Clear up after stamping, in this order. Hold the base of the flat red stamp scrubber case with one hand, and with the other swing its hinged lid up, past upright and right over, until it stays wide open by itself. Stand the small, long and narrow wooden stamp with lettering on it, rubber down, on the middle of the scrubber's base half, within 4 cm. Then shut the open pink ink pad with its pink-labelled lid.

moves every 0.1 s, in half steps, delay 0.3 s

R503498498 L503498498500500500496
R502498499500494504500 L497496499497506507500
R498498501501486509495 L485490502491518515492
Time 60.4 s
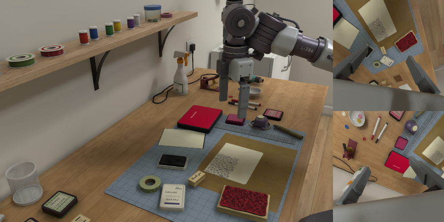C527 R565584552500600500526500403104e613480576 L543596437500600500526500403104e614561424

R497498502501480513500 L479486504485524521500
R496496500501478513496 L475484506484528524495
R496496500502476515500 L475486506484528524500
R494498499502476515497 L475484506484528524496
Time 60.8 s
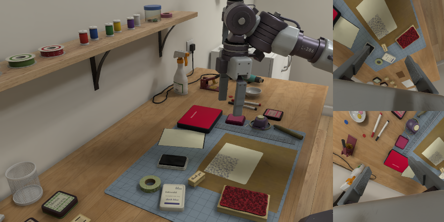C527 R564584552495600500534502406099e615481578 L540594437491599494515496401096e615562424

R493498500502476515500 L476484508483528522500
R494496501502476515500 L476482510482530520495
R494496501501476516500 L477482512482530520500
R496498500501474516495 L478480514482530520495
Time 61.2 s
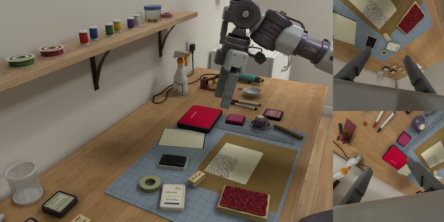C527 R563584552486599500548507412092e618482581 L535592439474596487499486401087e616565423

R494498499502474515500 L480480513482530520500
R494496499502476515496 L481480514481530519496
R494496499501476516500 L482480516481528519500
R497496499501476516497 L482480516480528517496
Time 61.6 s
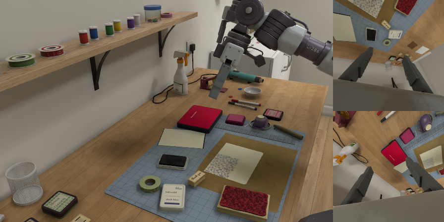C527 R561584553474596497564515424087e624487587 L529587442455587481478469407078e617566420

R496496500502476515500 L482478520480530517500
R496496500503476517500 L483480522480530517495
R496496498503476517497 L485482521479530515500
R496496498502476515494 L488480522479530515496
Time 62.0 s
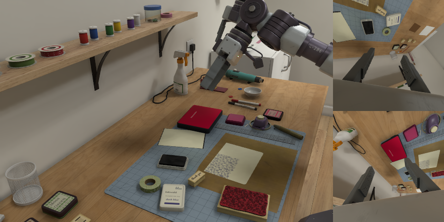C527 R559583553464593492574523437081e631494593 L525584446440578480465452420070e616566416

R496496498502476515500 L489480523479530515500
R496496498502476515500 L490482525479530515495
R498496497501476516500 L491482527478530514500
R498496497501476516495 L491484527476528515495
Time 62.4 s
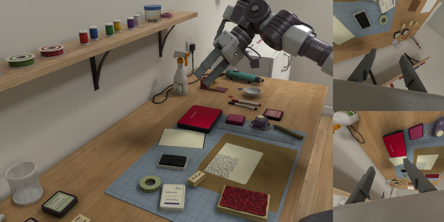C527 R557583553457589487580532450075e635501597 L522580451429568482456438435062e616565413

R497494499502474515500 L492484529476528515500
R497494499502474515496 L495484529478530514496
R496494498501476516500 L496486531477530512500
R498496497501476516497 L497486530477530512496
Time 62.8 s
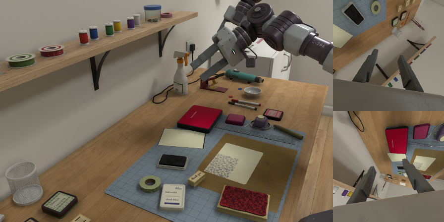C527 R556583552449583478584543467070e641497598 L519577458418556488452422460052e613561407

R498496497501476516500 L498488532475530513500
R498494497501476516500 L499490533477530512495
R498494497502474515500 L501492532474530511500
R498496497502474515495 L503492531476528510496
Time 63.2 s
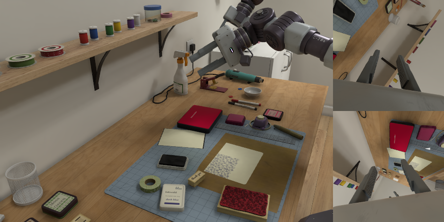C527 R555582552445578469583552483064e644495598 L517574465412547498454413485045e611556403

R498496497501476516500 L505494535476530510500
R500496496501476516496 L505496535476530510495
R501494497501476516500 L505496535475530513500
R501496497502476515497 L508498535474530511495
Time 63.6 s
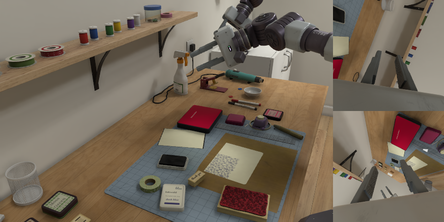C527 R554582552444573461580560497059e645495598 L517573471409541507459409508036e609551401

R501496497502476515500 L509500534476530510500
R501496494501474516497 L511502533476530510496
R501496497501474516500 L511504533476530510500
R501496497502476515500 L514506534475530509495
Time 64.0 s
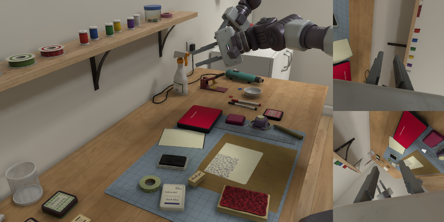C527 R553581551444566450570570513052e646497599 L518574480409536521473411536027e606543400

R502496496502476515500 L516506533475530509500
R502496496501476516495 L517506532476530510495
R501496497501476516500 L516510530476530510500
R501494497502474515496 L518512529475530509496
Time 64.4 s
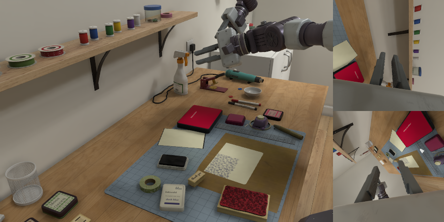C527 R553581551446561442560576524049e645499599 L520575486412535533487417554018e605538400

R502494496502474515500 L520514528475530509500
R502496496502476515497 L521516527475532509500
R502498496502476515500 L523518526476532508500
R503496498501476513500 L522516524476530508491e494476520
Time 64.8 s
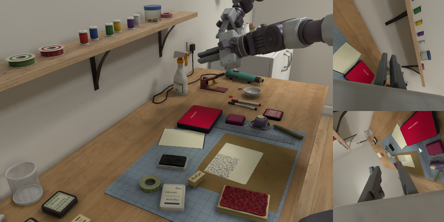C527 R553580551452555432543582536041e643503599 L523578494419536546509430571009e604533401

R503496498501478513500 L524518523478530506500
R503496498500482512500 L524518520480530505500
R503498498501488509500 L519514512484522505500
R503496498500494504500 L509504504492510503500
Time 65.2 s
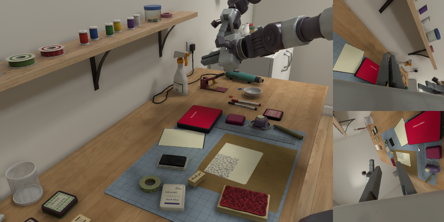C527 R552579551459551425528586543038e640507599 L527582499429541557529444577000e603528404

hold
hold
hold
hold
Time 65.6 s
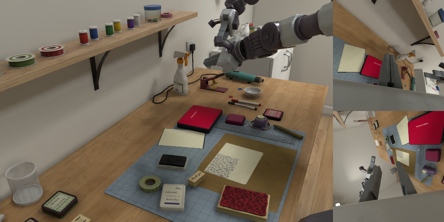C527 R552580551462550422522587545038e640508599 L529584501434544561538450578000e603526404

L504498500
R505496497 L506496499
R507496496
hold
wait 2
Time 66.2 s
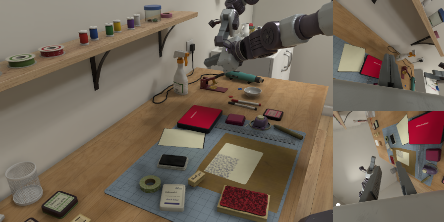C527 R553579550462550422522587545038e640508599 L530584501434544560538450578000e603526404

hold
R504502500 L503502498
R504512500e497520499 L503512498e499516506
R503522498e497532499 L503522498e499526506
R503530498e498542501 L503530501e499536506
R502534499e498544501 L502534499e499540506
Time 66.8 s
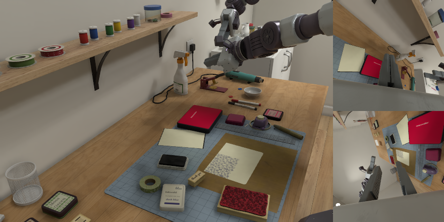C527 R553580550462550422522587545038e640509599 L530585501434544560538450578000e603527404

R503546498e496554500 L503546498e500550504
R503554498e496560500 L503554498e501556506
R503546498e496552500 L502546499e500550507
R503544498e497550499 L503544498e500548507
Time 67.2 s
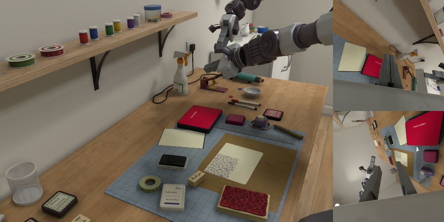C527 R553588550462550422522587545038e640518599 L530592501434544560538450578000e603536404

R504540500e497550499 L503540498e500546504
R504540500e497550499 L503540498e500546504
R503542498e497550499 L502540499e499546506
R503542498e497552499 L502542499e499546506
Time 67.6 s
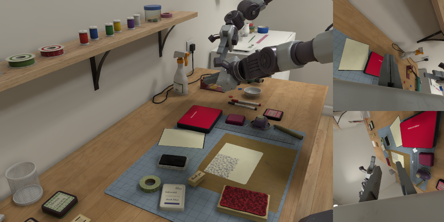C527 R553598550462550422522587545038e639528599 L530603501434544560538450578000e603546405

R503544498e498554501 L503544498e499548506
R503542498e497552499 L503542498e500548504
R503542498e497550499 L503540498e500546504
R503542498e497550499 L502542499e500546507
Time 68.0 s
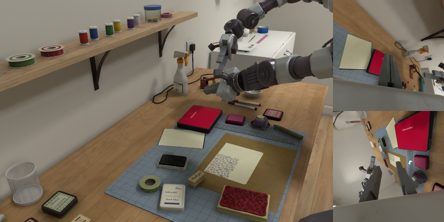C527 R553607550462550422522587545038e639535599 L530611501434544560538450578000e603553405

R504542500e497552499 L502544499e500548507
R504544500e497552499 L502544499e500550504
R503542498e497552499 L503542498e500548504
R503538498e497548499 L503538498e500542504
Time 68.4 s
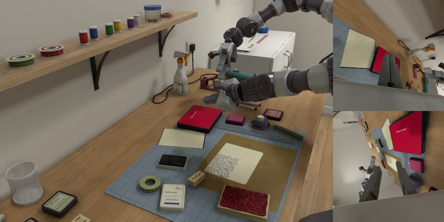C527 R553617550462550422522587545038e639547599 L530622501434544560538450578000e603565405

R503538498e497548499 L503538498e500544504
R502538499e497546499 L502536499e500544504
R502538499e497546499 L502538499e499542506
R504540500e497548499 L502540499e499544506
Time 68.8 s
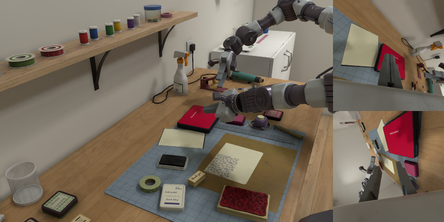C527 R553625550462550422522587545038e639554599 L530630501434544560538450578000e603572405

R504542500e500552500 L504544500e500548504
R503542498e498554501 L503544498e500550504
R503538498e497546499 L502538499e500542504
R502532499e497542499 L502532499e499538506
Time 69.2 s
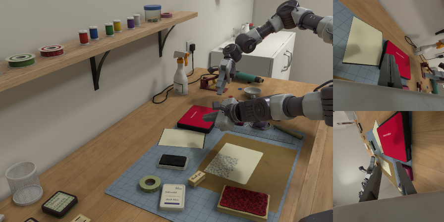C527 R553634550462550422522587545038e639562599 L530639501434544560538450578000e603580405

R503528498e500540500 L503528498e499536503
R503520498e500532500 L502518499e499526503
R502510499 L502510499
hold
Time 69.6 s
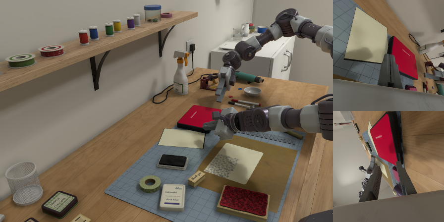C527 R553644550462550422522587545038e640573599 L530649501434544560538450578000e603591404

hold
hold
hold
R501508494 L500506504494504506500
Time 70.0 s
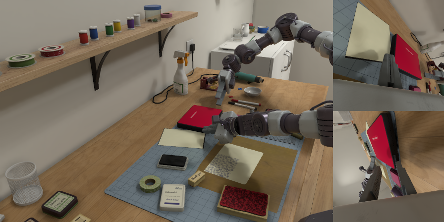C527 R553646550462550422522587545038e640575599 L530650501433544560538450578000e603592405

R501518490 L496512509488508512500
R500522488 L493516511487510513500
R499518491 L493514511487510513500
R498514489 L496510512488508512500
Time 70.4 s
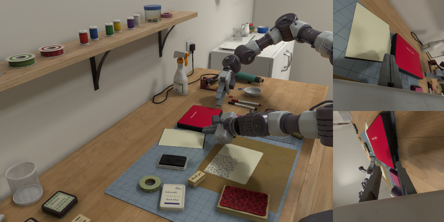C527 R553648549462550422522587545038e639576599 L529652502434544561542455579000e603593407

R498510489 L499508510491506508500
R498504489 L505504511
R498500489 L506502510498500501500
R499498487 L506500506498500501500
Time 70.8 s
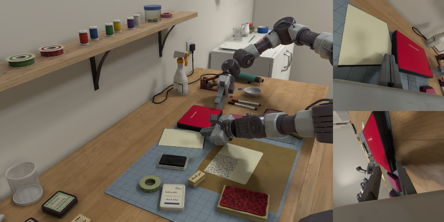C527 R552651548462550422522587545038e638579599 L528655504434544561549464579000e603594410

R498496489500502500500
R499488494497506495500
R499478498494508487500
R498470501490512480497
